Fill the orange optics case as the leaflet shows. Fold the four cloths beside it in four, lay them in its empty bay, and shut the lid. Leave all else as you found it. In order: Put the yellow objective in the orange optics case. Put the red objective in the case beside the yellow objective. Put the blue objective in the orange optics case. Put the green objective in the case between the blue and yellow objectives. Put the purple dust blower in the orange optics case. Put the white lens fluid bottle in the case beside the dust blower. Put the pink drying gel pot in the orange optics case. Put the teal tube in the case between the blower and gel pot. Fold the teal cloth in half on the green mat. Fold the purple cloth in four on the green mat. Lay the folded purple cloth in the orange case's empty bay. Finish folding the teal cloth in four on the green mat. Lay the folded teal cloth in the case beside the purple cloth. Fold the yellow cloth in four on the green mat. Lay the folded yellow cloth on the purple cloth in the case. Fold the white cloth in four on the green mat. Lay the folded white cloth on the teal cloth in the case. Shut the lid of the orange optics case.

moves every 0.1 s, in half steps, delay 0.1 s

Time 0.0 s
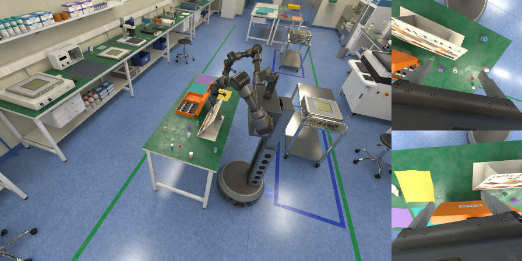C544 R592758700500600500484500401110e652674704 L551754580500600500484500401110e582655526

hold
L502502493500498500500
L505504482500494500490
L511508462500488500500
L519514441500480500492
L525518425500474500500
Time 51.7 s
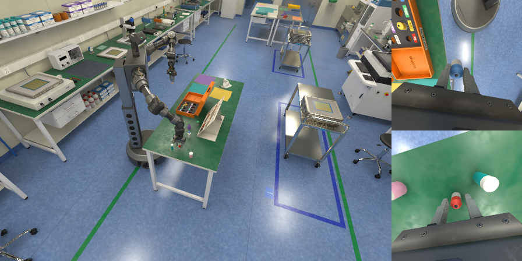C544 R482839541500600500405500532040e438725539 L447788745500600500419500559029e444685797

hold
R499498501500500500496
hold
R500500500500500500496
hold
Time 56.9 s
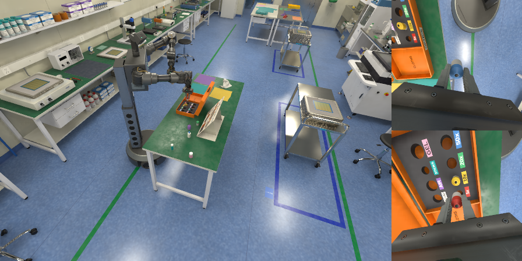C544 R494818707500600500405500532023e477724652 L447788745500600500419500559029e445685797

R502546514
R501546501
R502532496
R499520499
R499508501
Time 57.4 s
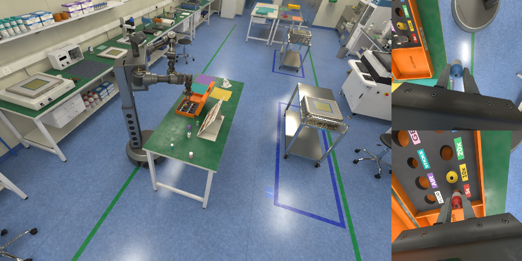C544 R495828710500600500405500533023e472732660 L447788745500600500419500559029e445685797

hold
R500500500
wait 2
R499500499
R499502499
R500506500
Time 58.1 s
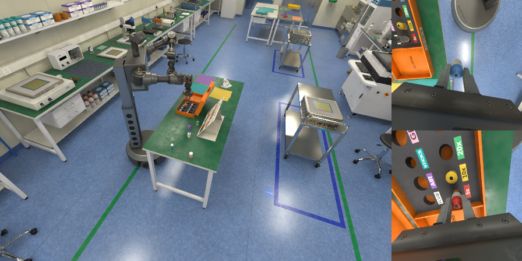C544 R495829710500600500405500532023e472733661 L447788745500600500419500559029e445685797

R500510500
R500514500
R500518500
R500518500
R499518499
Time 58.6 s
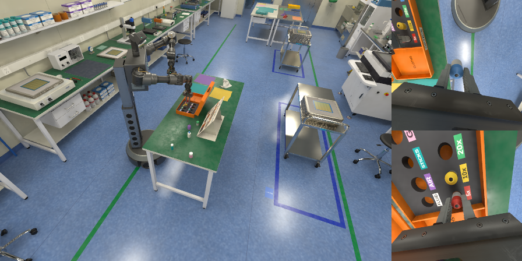C544 R495832710500600500405500532023e471735662 L447788745500600500419500559029e445685797

R499516499
R501514499
R500510500
R500508500
hold
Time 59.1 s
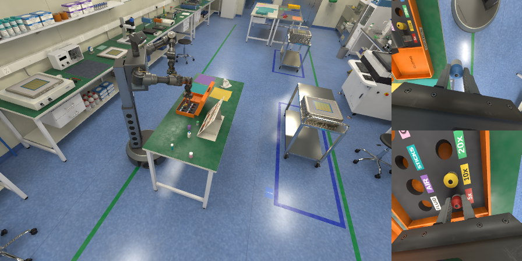C544 R495837710500600500405500532023e469738663 L447788745500600500419500559029e445685797

hold
hold
R499500499500500500517
hold
hold
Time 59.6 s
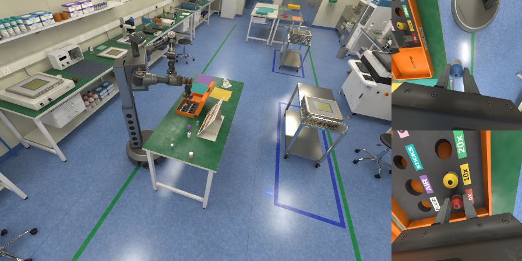C544 R495837710500600500405500532036e469739663 L447788745500600500419500559029e445685797

hold
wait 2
R500488500
R500476500
R500456500
R499442496e522454482
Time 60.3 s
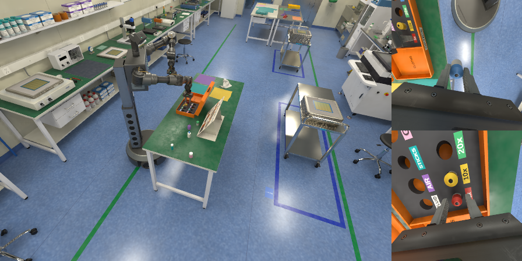C544 R495834710500600500405500532040e470737662 L447788745500600500419500559029e445685797

R497434479
R492438459
R487458430
R485482410
R481494400
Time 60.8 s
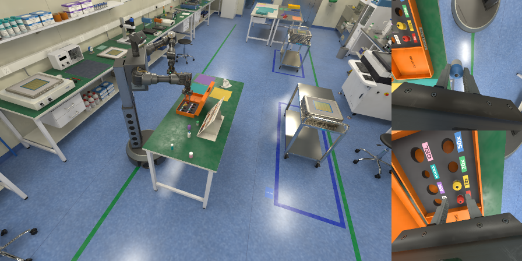C544 R493820700501600500405501533040e478726648 L447788745500600500419500559029e445685797

R481496400e521490402
R481496403
R481496403499500501503
R481498403
R482498402
